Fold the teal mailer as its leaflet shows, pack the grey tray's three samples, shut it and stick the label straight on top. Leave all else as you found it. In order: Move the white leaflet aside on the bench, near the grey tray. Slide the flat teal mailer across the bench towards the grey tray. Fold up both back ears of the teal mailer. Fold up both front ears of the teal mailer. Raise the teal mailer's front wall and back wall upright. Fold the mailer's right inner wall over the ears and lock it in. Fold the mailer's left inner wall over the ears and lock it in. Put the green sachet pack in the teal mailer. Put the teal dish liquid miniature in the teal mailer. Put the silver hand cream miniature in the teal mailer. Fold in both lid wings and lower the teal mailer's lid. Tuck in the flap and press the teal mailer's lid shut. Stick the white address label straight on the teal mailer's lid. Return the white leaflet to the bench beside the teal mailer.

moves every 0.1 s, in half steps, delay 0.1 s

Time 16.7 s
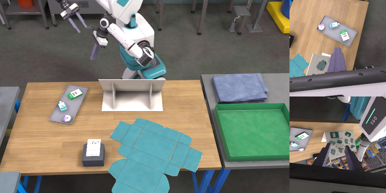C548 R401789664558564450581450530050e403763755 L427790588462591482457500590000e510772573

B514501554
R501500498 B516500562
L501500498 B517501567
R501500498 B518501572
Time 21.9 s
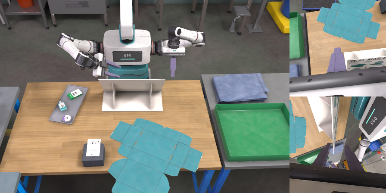C548 R469789560569564534505450586050e386763600 L550790553502591458400500496000e596772622

hold
hold
hold
hold
hold
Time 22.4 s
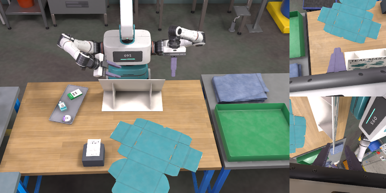C548 R470789560569564534505450586050e386763599 L550790553502591458400500496000e596772622

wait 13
R522524501500496500494
R544550504500494500500
R556566510500494500500
R555568516498494500500
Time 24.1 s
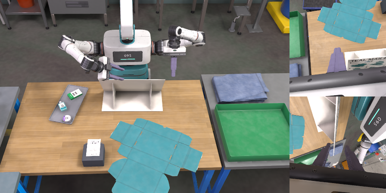C548 R478798561567564537501449586044e388765596 L550790553502591458400500496000e596772622

R547560518498496500494e510506488
R537548518e508500494
R533544519500500500494e504502496
R531542519e504504494
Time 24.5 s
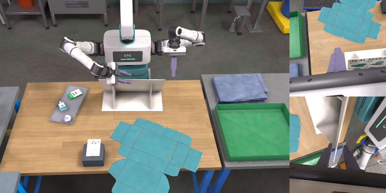C548 R487810565566565538499450587032e390766594 L550790553502591458400500496000e596772622

R531538517e506504494
R527530515e508502494
R518516509e506500496
Re502500500
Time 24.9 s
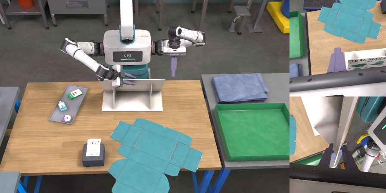C548 R493816568566565538500450587032e392767593 L550790553502591458400500496000e596772622

hold
R498500500500500498494
hold
R500500500500500500500
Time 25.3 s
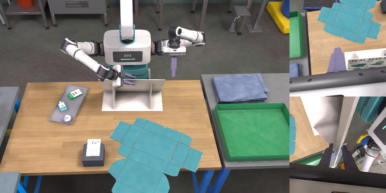C548 R492816568567564538499450587030e392767593 L550790553502591458400500496000e596772622

hold
R500500500500500500494
hold
R500500500500500500494
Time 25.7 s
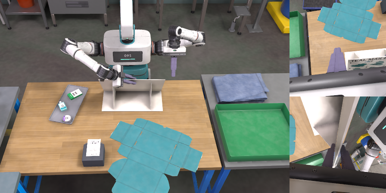C548 R493816568567564538499450587020e392767593 L550790553502591458400500496000e596772622

hold
R500500500500500500495
hold
R500500500500500500497
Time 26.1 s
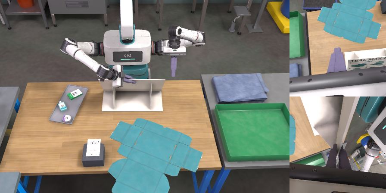C548 R493816568567564538499450587007e392767593 L550790553502591458400500496000e596772622

hold
R500496500
R500484500
R500468500500500500497
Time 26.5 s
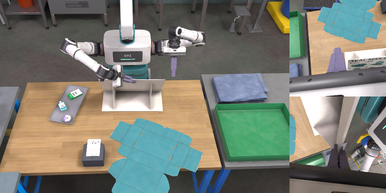C548 R493815568567564537499450587003e392767593 L550790553502591458400500496000e596772622

R500450500
R500440502
R500458500500500500504
R500484500e504492504
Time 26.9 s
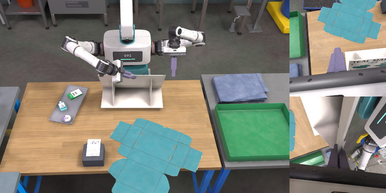C548 R492805568566565537500451587003e393764595 L550790553502591458400500496000e596772622

R500496500502500498500e502496502
hold
R500500500
hold
hold
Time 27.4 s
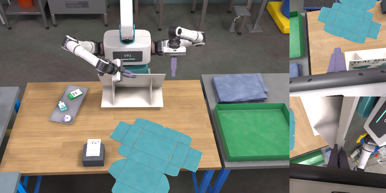C548 R493805568567564537499450587003e394763595 L550790553502591458400500496000e596772622

R480494497502506500500
R456490494502514500500
R428490489502520500500
R408494488502524500500
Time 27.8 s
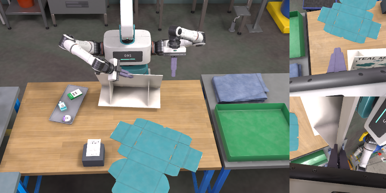C548 R484803567570564531508450586003e385764600 L550790553502591458400500496000e596772622

R393500486502530500500e400532554
R385500485502532500500e394552558
R380498487502532500500e402566558
R380498489502534500500e411572560
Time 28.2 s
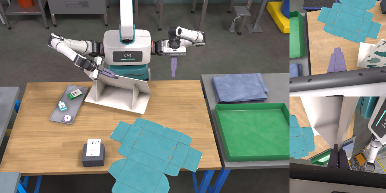C548 R459804563575565513529450582003e363774613 L550790553502591458400500496000e596772622

R380498489502534500500e421578561
R378498491502534498500e435576561
R378498493502534498500e447574560 L500502498502500500500
R380498495502532500500e458576554 L500506496502500502500
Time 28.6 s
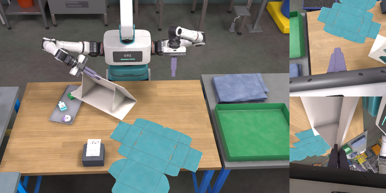C548 R432804561576564492550450571003e348790627 L550790553502591458400500496000e596772622

R380498497502534500500e468570553 L498512492502500502500
R380498499500534498500e476566549 L500516490504500502500
R380496501500534498500 L499518486504500502500
R380498503502534500500 L497524482502500502500
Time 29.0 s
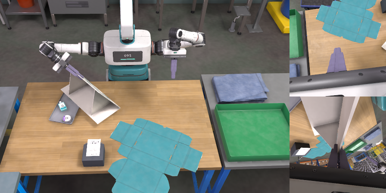C548 R405804561571565473566450555003e342805638 L550794551500592461400498496000e596773620

R380498507500534500500 L497532478502500502500
R380496509500534498500 L499536474502500502500
R381496511500534498500 L497540470502500502500
R383496511500534500500 L497544468504500502500
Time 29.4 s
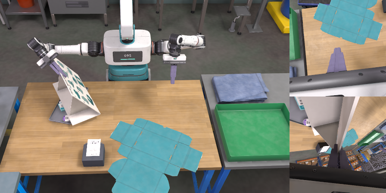C548 R379804563562565455579450536003e341815644 L549801545498593462400497496000e596776617

R381496513500534500500 L495548466504502504500
R381496517500534498500 L496552462
R383496519500536498500e501514522 L496556458502500502500
R385496519500536500500e501506520 L496558456502500502500
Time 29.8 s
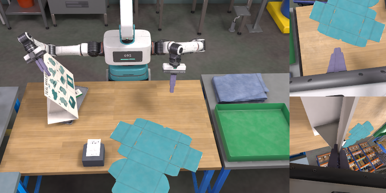C548 R352804567548565440585450514003e341820648 L548813537496594465400495496000e596780612

R385498519500534500500 L496562454502500502500
R389496521500532498500 L494566452502500502500e491518476
R397498520500532498500 L494570450502500502500e487518473
R409504518500528500500 L494572448502500502500e485522469
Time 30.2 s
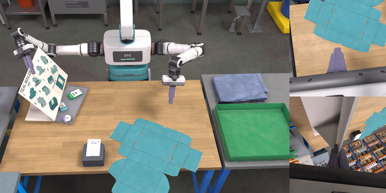C548 R328804572531565430586450491003e341820649 L547828526495594467400493496000e593784607

R429514513500522500500 L494576444502500504500
R452524510498514500500 L492578442502500504500
R476534505498506500500 L492580440502500502500
R494540502 L493582438502500502500
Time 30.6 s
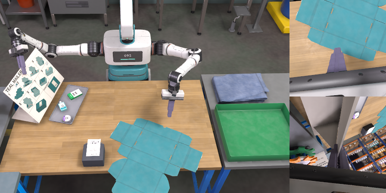C548 R316810574522564427585450481003e341824652 L545845513493595470400491496000e588791598

R500534500 L495586436
R502524500 L494582440500500502500
R502510500 L495550464500500502500
R502502500500500498500
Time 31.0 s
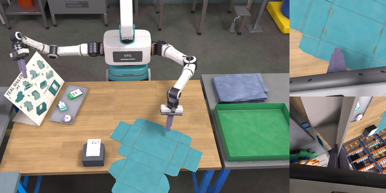C548 R316816574522564427585450481003e342827655 L544861501491595471401490496000e581799589

L500498500
L500498500
R500500500500500500529
hold
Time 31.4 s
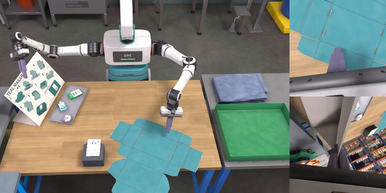C548 R316816574522564427585450481003e342827656 L544861501491595471401490496000e581799590

hold
hold
hold
hold
R500496506
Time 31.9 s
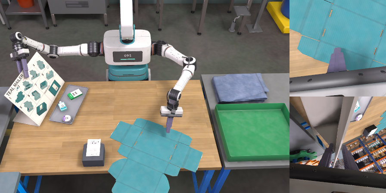C548 R316816574522564427585450481032e342827655 L544861501491595470401490496000e581799590

R491474530
R484450551e496470498
R486452545e496466500
R491464530e496472494
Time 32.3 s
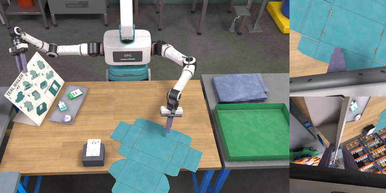C548 R314808582522564426584450481032e341822655 L544861501491595470401489496000e581799590

R493470524e498476500
R495470524e498472508
R493472524e499466516 Le500500500
R501470514500498500500e501464514 Le500500500
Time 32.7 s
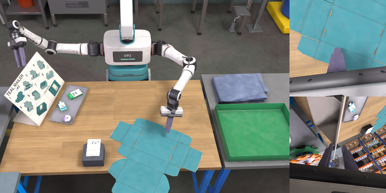C548 R312801587522564427584450481032e341816656 L544861501491595470401489496000e581799590

R524466495500490500500e500466504 Le500502500
R551468480500482500500e500470500 Le498494500
R573486473500474500500e503480516
R587506472500470500500e505486532
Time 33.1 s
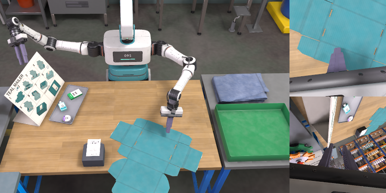C548 R322796584531565430586450492032e341810658 L544861501491595471401490496000e581798590

R595520472500468500500e508488542
R599532474498466498500e507494536
R601542476498464498500
R603548476500464498500
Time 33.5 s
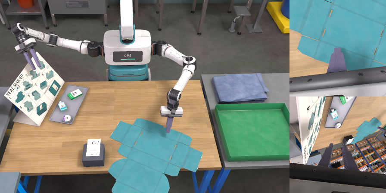C548 R344802578547565440586450514032e343809665 L544861501491595471401490496000e581798590

R605552474500466498500
R605554472500466500500
R601552468498466500500
R598548464500462502468
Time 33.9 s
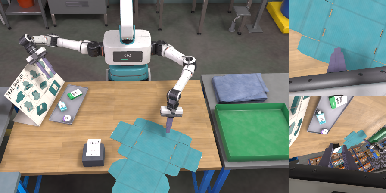C548 R367813572561565454579450535032e342810664 L544861501491595470401490496000e581798590

R594542460506450510500
R592538458509442518500
R592536456507438524500
R590536458505438526500e526512343
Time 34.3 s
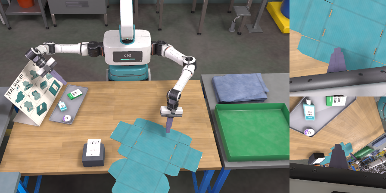C548 R387822563565574485564457564000e342813636 L544861501491595470401490496000e581798590

R590536458501438524500e542502354 Le500498500
R590536456499438524500e556498366
R592534456495440526500e567482377
R592534458493440524500e570460397
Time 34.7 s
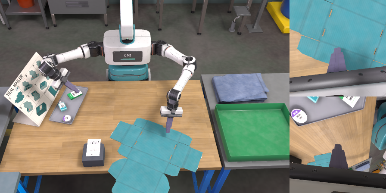C548 R407830553550586513534466588000e353811605 L544861501491595470401490496000e581798590

R590534458489438524500e574448415
R590534458487438521500e581438425
R592536456485440519500e587440438
R590536456481440517500e592446444
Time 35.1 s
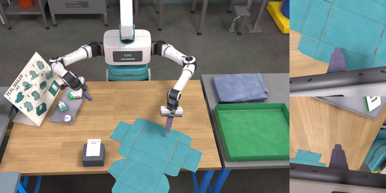C548 R427838544525594524494477597000e372799588 L544861501491595471401490496000e581798590

R590536456479438517500e596464450
R590534456477438515500e596482456
R592536456476440511500
R592536458476440507500
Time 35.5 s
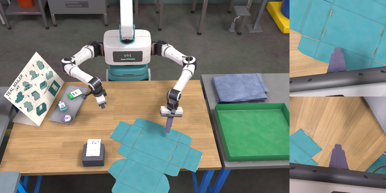C548 R447846534503599515452488587000e394793577 L544861501491595471401490496000e581798590

R592536458476438505500
R590536456474438503500
R590536456474438501500
R592536456472438497500
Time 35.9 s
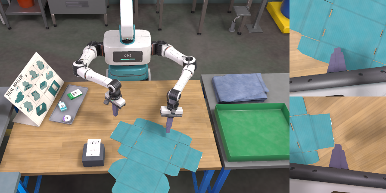C548 R467853525496600497417499556000e410795573 L544861501491595470401490496000e581798590

R592538458474438493500
R592536456474438491500
R592536456474438489500
R580530463478446489500
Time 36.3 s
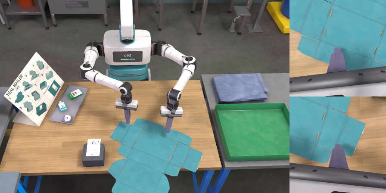C548 R487861515507597478401510511000e419801572 L544861501491595470401490496000e581798590

R545518480488470492500
R512504492
hold
R500500500
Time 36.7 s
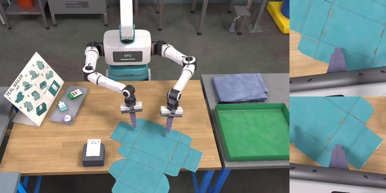C548 R493864513514596475401513497000e421803571 L544861501491595470401490496000e581798590

R500508500 L500510500
R498530500500500498500 L498542498
R498546498 L498564496
R498542498 L498554498
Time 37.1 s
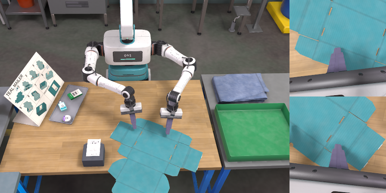C548 R492869512515596475401514497000e420806571 L544869501491595471401490496000e581802589

R500528502 L498530500
R500512502 L500512500
R498510504 L498512504
R488510509 L489512516
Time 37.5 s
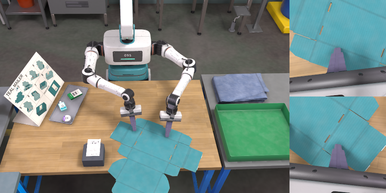C548 R492872512515595474401515497000e419807571 L544872501491595470401490496000e581803589

R475510519 L479512533
R459512528 L464512555
R447514534504500502500 L453512568
R438514539 L445512578
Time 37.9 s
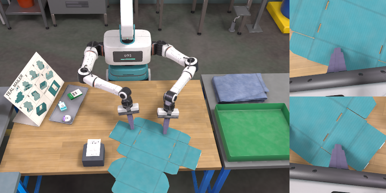C548 R486871517516595473401516496000e410807571 L538871509492594468401490496000e586801592

R434514541e429494513 L440512584
R434514541e433494515 L440512586
R434514541e437498517 L440512586
R436514541e441498520 L439512584
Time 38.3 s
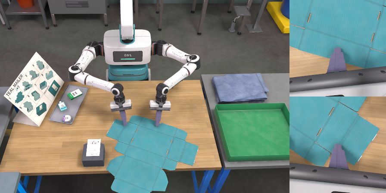C548 R474871525517595473401517496000e394805575 L526871526492594468401490496000e588798595

R436514541 L439512584
R438514541 L439512582e486486493
R438514539 L439512582
R440514540 L439508580
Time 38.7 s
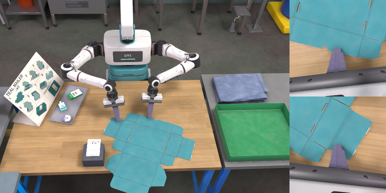C548 R463871533517595473401516496000e382805580 L514872542492595469401490496000e586795594

R442514540 L439506578
R446514538 L443506570
R453514534 L451506562
R463514528 L462506548
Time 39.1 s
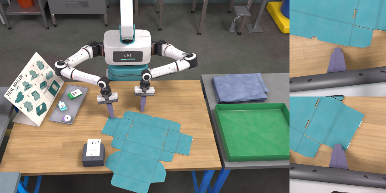C548 R453871539516595473401516496000e373805586 L503872556492595469401490496000e580793591

R471514521 L473506535
L483506521
hold
R490512506
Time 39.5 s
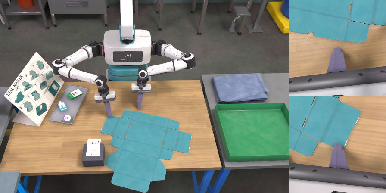C548 R451872541516595473401516496000e370805588 L499872560492595469401490496000e578792590

hold
R492504504 L496500504
R492488502 L494482502
R492474496 L498468490500500500500e502478508
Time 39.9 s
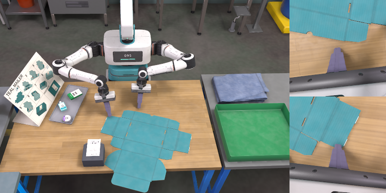C548 R450871542515596475401515496000e370805588 L499871560491595470401490496000e578791590

R497474484500506502500 L509474474494500498500
R499488474500510504500 L524488455488502498500
R500496462500510506500 L541492428486502497500
R502496452500510506500 L556492404484500497500
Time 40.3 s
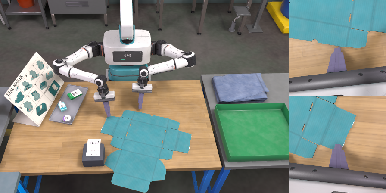C548 R449867536511596474401512502000e374803586 L504867550493593464400491498000e581790592

R502496444498510506500 L569494385484500497500
R503498438498510506500 L581496369484502495500e529518515
R503498432500510504500 L590498358484502495500e520518509
R505498430500510504500 L594496352484502497500e510524500
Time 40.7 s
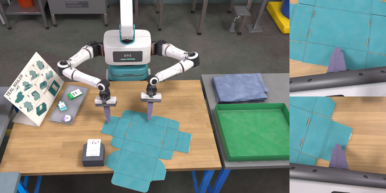C548 R450866523505596473401508510000e382802580 L521866522495588453400494500000e586794595

R505498430498510504500 L596496350484502497500e500526492
R505498432498510504500 L594498352484500495500
R505498434498510506500 L588498359482500495500
R504500440498510506500 L581498371482502497500
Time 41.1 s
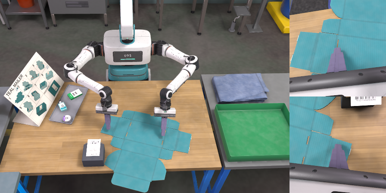C548 R451866508500596473402505517000e395802575 L541865490496583444400496501000e584801591

R506498448496510504500 L573498389482502497500
R504498458496510504500 L556498408482502495500
R503500470498512506500 L537496435482500495500
R505506482498510504500 L522504461484500497500
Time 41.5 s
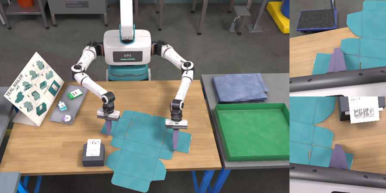C548 R452866498494596472403501525000e405803572 L555865470498576435400499503000e578807586

R504524492 L507522482
R502538498 L498536496
R504532502500500500500 L496532502
R504518502 L498518502
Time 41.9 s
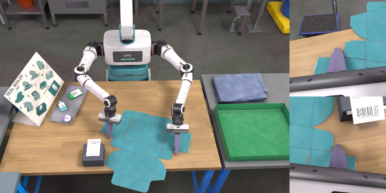C548 R453872497493596472404501528000e407806572 L556871468498574432400500503000e578811586

R502508502 L498508502
hold
hold
R508504506502498500500 L497506518504500500500
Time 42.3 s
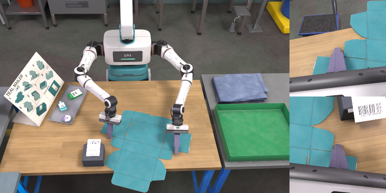C548 R453872497493596471404501527000e407806572 L556871468498573432400500503000e578811586

R513504513504496500500 L497504532510500500500
R513504515506492498500 L500506540516498501500
R508504512508490496500 L502506540518496501500
R502504510510490496500 L504506544522496499500
